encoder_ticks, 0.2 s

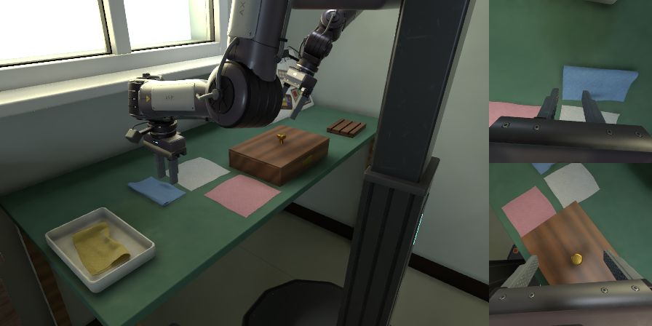R joints 11 80 -69 130 -17 -26 48, 275 -181 183, 27 38 -88, 82 -57 0, 110. L joints -2 14 -9 87 -53 -74 149, 404 196 73, 4 0 -100, 100 -5 4, 38. Torso joints 890. Base. Camera -196 668 482, 53 -72 -45, -81 -59 0
2174,2960,1261,3526,1860,1753,2596,110,2026,2204,1951,3033,1443,1210,3746,38,890,0,0,2048

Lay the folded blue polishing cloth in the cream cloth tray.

2174,2960,1261,3526,1860,1753,2596,110,2043,2234,1885,2982,1516,1266,3724,35,890,0,0,2048
